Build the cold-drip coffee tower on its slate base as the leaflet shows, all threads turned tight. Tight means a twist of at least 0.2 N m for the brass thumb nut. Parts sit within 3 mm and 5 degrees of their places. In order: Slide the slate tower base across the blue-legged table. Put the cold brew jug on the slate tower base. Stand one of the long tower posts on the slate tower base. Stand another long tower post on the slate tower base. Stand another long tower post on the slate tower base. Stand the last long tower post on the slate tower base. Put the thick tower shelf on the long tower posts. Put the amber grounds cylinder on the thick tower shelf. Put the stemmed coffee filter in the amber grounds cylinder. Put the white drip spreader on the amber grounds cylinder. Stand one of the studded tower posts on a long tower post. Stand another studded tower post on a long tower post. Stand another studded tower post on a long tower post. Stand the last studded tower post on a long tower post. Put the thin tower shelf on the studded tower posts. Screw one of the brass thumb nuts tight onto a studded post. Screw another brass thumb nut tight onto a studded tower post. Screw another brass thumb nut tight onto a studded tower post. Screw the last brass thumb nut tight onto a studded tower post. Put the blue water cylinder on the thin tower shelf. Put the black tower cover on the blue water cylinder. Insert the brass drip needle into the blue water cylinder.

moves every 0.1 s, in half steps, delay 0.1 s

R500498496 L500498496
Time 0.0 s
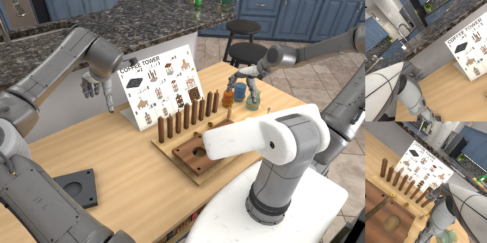C541 R562651469500600500431500573104t509490633i525612635m507613635r489613631e631557397 L434631428500600500569500427104t509510633i525388635m506387635r489387631e413592331

B498497502
B493488507
B485477515
B478466522
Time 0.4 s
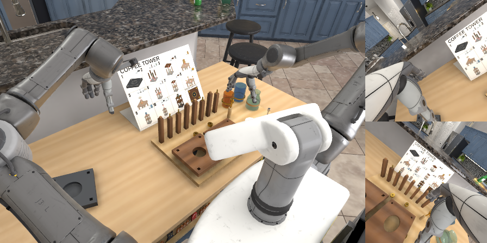C541 R562651470501600500430501571104t509490633i525612635m507613635r489613631e635557400 L436632426500600500570499429104t509510633i525388635m506387635r489387631e418592329

B473456527
B470449531
B467446533
B467446534
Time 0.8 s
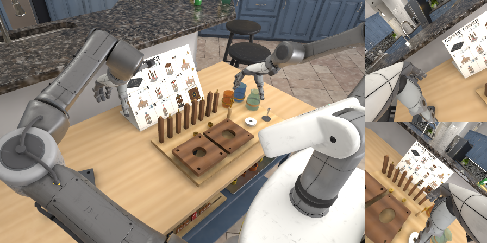C541 R572651477500600500424500565104t509490633i525612635m507613635r489613631e649557413 L450631422500600500576500435104t509510633i525388635m506387635r489387631e439592324

B469448533
R498496496 B471453530
B475461525
B481470519
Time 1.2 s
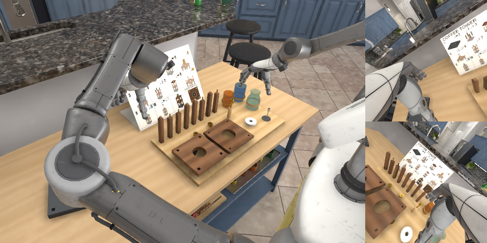C541 R580651484500600500418500558104t509490633i525612635m507613635r489613631e661557426 L463631418500600500581500442104t509510633i525388635m506387635r489387631e460592319

B489481512
hold
hold
hold
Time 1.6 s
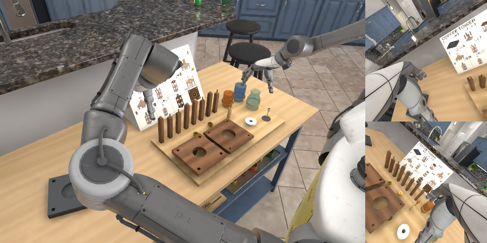C541 R581651485500600500417500556104t509490633i525612635m507613635r489613631e664557430 L465632417500600500583500444104t509510633i525388635m507387635r489387631e465592318

hold
hold
hold
hold
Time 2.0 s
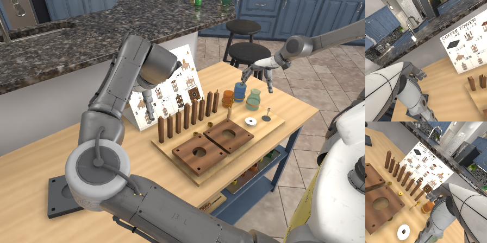C541 R581651485500600500417500556104t509490633i525612635m507613635r489613631e665557430 L466631418500600500583500444104t509510633i525388635m506387635r489387631e466592318

hold
hold
hold
hold
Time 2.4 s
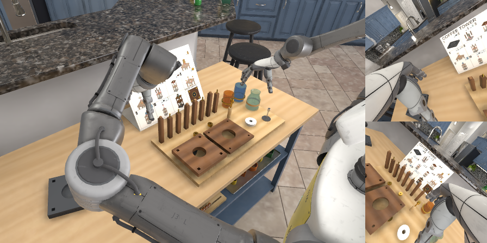C541 R581651485500600500417500556104t509490633i525612635m507613635r489613631e664557430 L465631417500600500583500444104t509510633i525388635m506387635r489387631e465592318

hold
Lr499514501
Lr499542493
Li501500500r500564464
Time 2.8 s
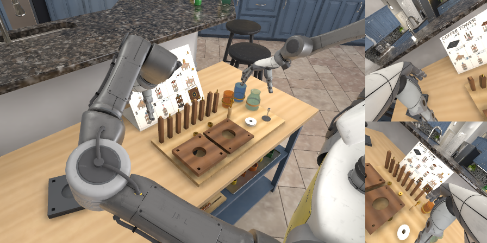C541 R581651485500600500417500556104t509490633i525612635m507613635r489613631e664557430 L466631417500600500583500444104t509510633i525388635m506387635r488407631e465592318

Lr501550446
Lr502523455
hold
Lr501501493
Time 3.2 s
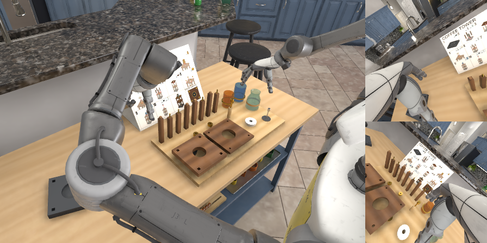C541 R581651485500600500417500556104t509490633i525612635m507613635r489613631e664557430 L466631417500600500583500444104t509510633i526388635m506387635r489457576e465592318

Lr500500495
L502500498502500498500
L510502502504500494500
L522508509508502486500
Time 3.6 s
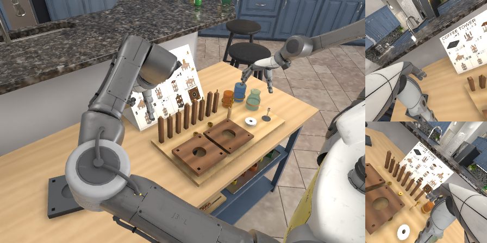C541 R581651485500600500417500556104t509490633i525612635m507613635r489613631e664557430 L467632418503600502583498444104t509510633i526388635m506387635r489457571e465593318

L535512517515502476500e494520500
L549516526523502467500e492524498
L563512530529500457500e488534494
L575506534534498445500e486544492
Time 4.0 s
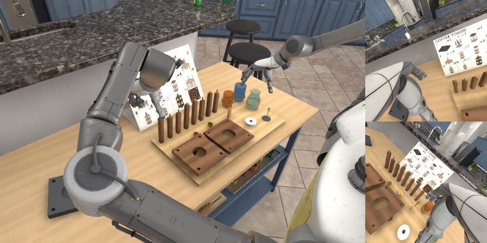C541 R581651485500600500417500556104t509490633i525612635m507613635r489613631e664557430 L477635424524596515581489442104t509510633i526388635m506387635r489457571e463598317

L585494537536496433500e484552487
L587476537541492421500e484564489
L583452533543486407500e483570481
L567430528541480395500e485572479
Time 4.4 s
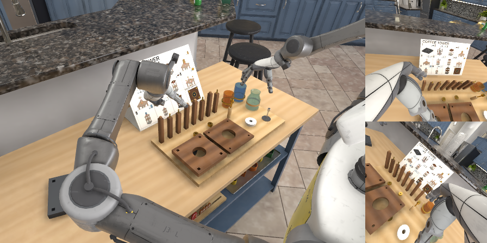C541 R581651485500600500417500556104t509490633i525612635m507613635r489613631e664557430 L497629433567562541571463440104t509510633i526388635m506387635r489457571e460609315

L541408521540474385500e487580478
Re496504506 L506392514538470373500e489590474
L460384505536466363500e491592468
L406392493533460353500e495596466
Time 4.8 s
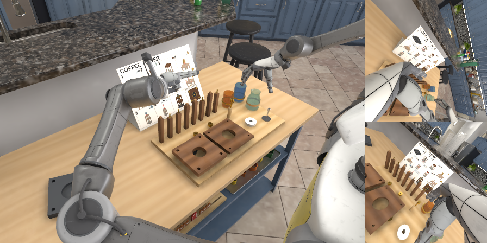C541 R581651485500600500417500556104t509490633i525612635m507613635r489613631e665558430 L497601439569469565527428437104t509510633i526388635m506387635r489457571e458624309

L355414479527458345500e499598462
L309448464525456337500e505602462
L275498451521454331500
L266546438517456330500
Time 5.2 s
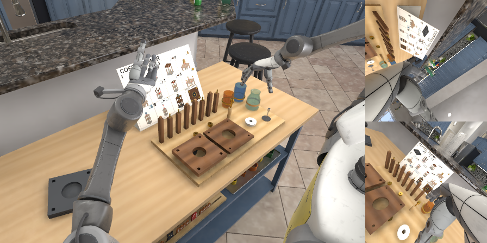C541 R581651485500600500417500556104t509490633i525612635m507613635r489613631e665557430 L459590433490426567472437427104t509510633i526388635m506387635r489457571e458641300

L280586431515460336500e511568466
L312610432515464344500
L352624439513468354500
L392620447512472364500
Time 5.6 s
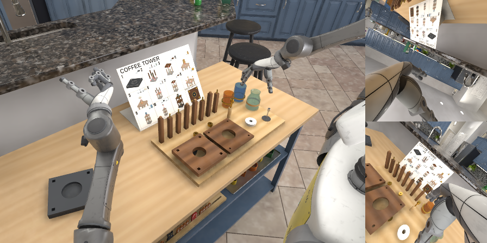C541 R581651485500600500417500556104t509490633i525612635m507613635r489613631e665558430 L415614419415480550451494413104t509510633i526388635m506387635r489457571e459651293

L425618454510476374500
L451612456508476382500
L471610453504476390500
L486608448499476400500
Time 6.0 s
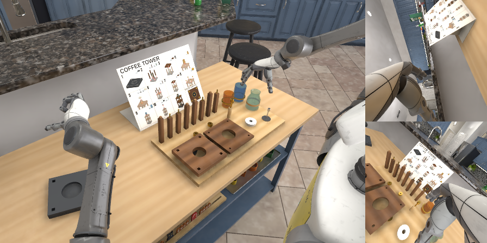C541 R581651485500600500417500556104t509490633i525612635m507613635r489613631e665558430 L403641410423552536479532408104t509510633i526388635m506387635r489457571e459651290

L492604440493476412500
L494598430486476422500e493482474
L498590424482476431500e493478472
L501580420480478439500e495482472
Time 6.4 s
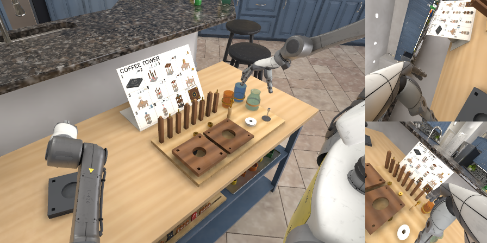C541 R581651485500600500417500556104t509490633i525612635m507613635r489613631e665558430 L404665396461590519514527405104t509510633i526388635m506387635r489457571e458649283

L504570422482482447500e497488474
L506558426481484457500e497486476
L508544436483488465500
L508532448487492474500
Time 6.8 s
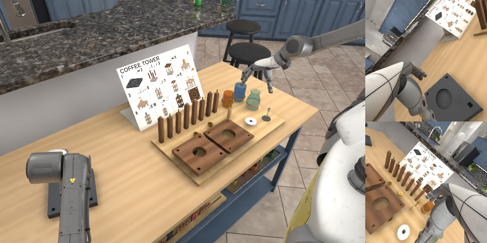C541 R581651485500600500417500556104t509490633i525612635m507613635r489613631e665558430 L406678380490599504531507405104t509510633i526388635m506387635r489457571e458647277

L507522462491494480500
L505510478494496488500
L502502490
hold
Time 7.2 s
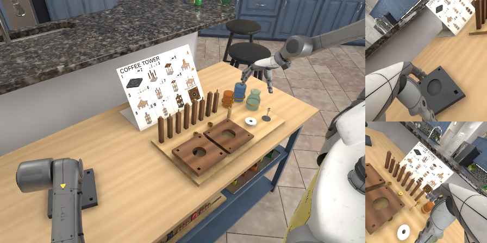C541 R581651485500600500417500556104t509490633i525612635m507613635r489613631e665558430 L407681375500600500534500406104t509510633i526388635m506387635r489457571e458647276

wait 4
L502496498
L502496496
hold
hold
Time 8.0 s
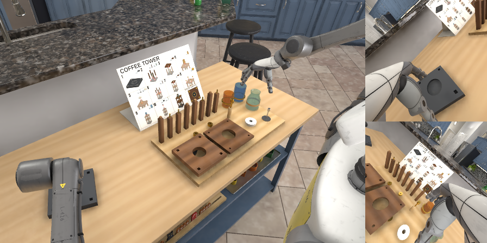C541 R581651485500600500417500556104t509490633i525612635m507613635r489613631e665558430 L407681374500600500534500406104t509510633i526388635m506387635r489457571e458646275

hold
L502520498t501495501i500504501m500503500
L502542498t501492501i500507501m500507500
L500556498t502490500i500510500m500510500
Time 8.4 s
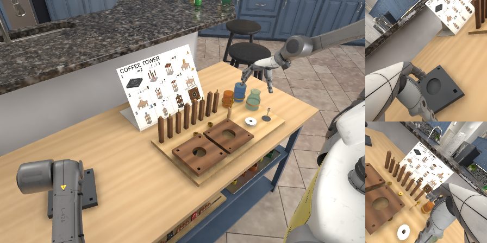C541 R581651485500600500417500556104t509490633i525612635m507613635r489613631e665558430 L408686374500600500534500406098t509505634i526392636m506391635r489457571e458649275

L500558498t502490500i500510500m500510500
L502550498t502490500i500510499m500510500
L502534498t501495500i500510500m500510500
L502516498t501495500i500504500m500505500
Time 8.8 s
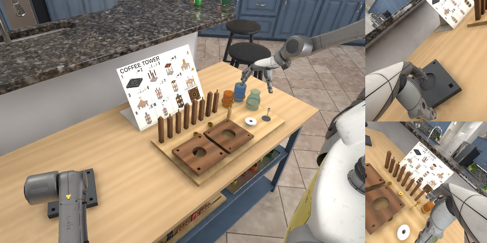C541 R581651485500600500417500556104t509490633i525612635m507613635r489613631e665558430 L408696374500600500534499406072t511493634i526406635m506404635r489457571e460654276

Lt501496500i500503500m500505500
L500498498t500496500i500502500m500502500
Lt501482499i499510500m500509499r500499498
Lt500499500i500501500m500501500r500499500
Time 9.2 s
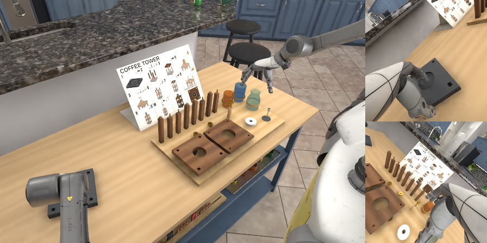C541 R581651485500600500417500556104t509490633i525612635m507613635r489613631e665558430 L407697374500600500534500406059t513486634i525411636m506410635r489457571e460654276

hold
Lr500500501
hold
hold
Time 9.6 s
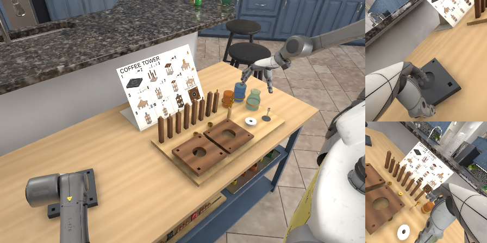C541 R581651485500600500417500556104t509490633i525612635m507613635r489613631e665558430 L407697374500600500534500406063t512489634i526410635m506409635r489456571e460654276

L504510502
L504522504t500497500i500502500m500502500
L504526502t501494500i500505500m500505500
L502520498
L502512496t501495500i500505500m500505500
